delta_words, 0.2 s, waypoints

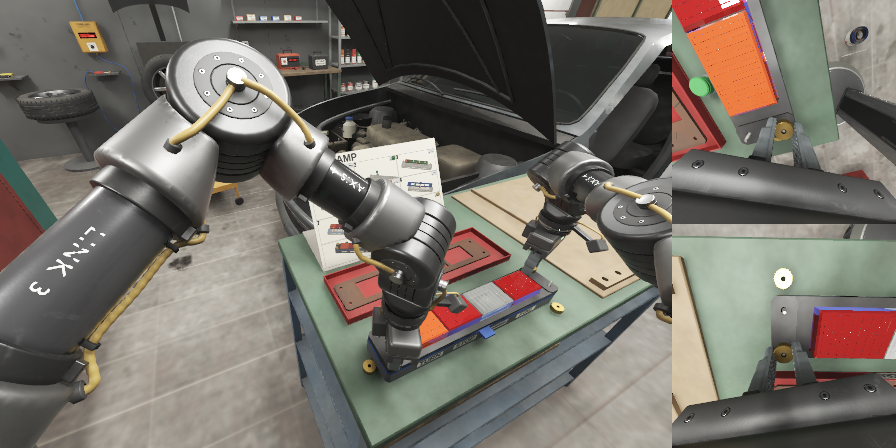R 476 492 498, 0 100 0, -78 0 -62, 23. L 104 491 273, 0 100 0, -10 0 -99, 23. Base. Camera 556, 0 59 81, 100 0 0

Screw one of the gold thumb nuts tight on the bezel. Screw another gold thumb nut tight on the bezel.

R right 1 near 1 cw 33 close 23 L left 1 cw 33 close 23 B500500500
